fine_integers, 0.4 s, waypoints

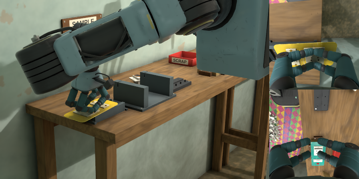R 394 -432 144, 0 0 -100, 100 0 0, 14, tips 19 -15 109, 19 15 109, -19 15 109, -19 -15 110. L 440 145 27, 11 -8 -99, 5 100 -7, 0, tips 19 5 109, 19 -6 110, -19 -6 108, -19 4 108. Base. Camera -313 898 434, 59 -75 -31, -79 -62 0
39375,-43206,14389,22180,22211,-31,1375,1858,-1501,10927,1857,1494,10927,-1857,1515,10923,-1857,-1544,10954,44018,14520,2690,666,30248,-1159,0,1857,540,10858,1857,-637,10963,-1857,-566,10781,-1857,395,10809,0,0,0

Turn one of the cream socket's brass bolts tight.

39362,-43224,14397,22186,22216,-20,1342,1858,-1505,10922,1857,1503,10919,-1857,1561,10937,-1857,-1536,10963,42734,12716,2711,16450,25074,-1841,0,1858,-619,9832,1857,1160,9261,-1857,945,9352,-1857,-1147,9275,-5,-6,-2
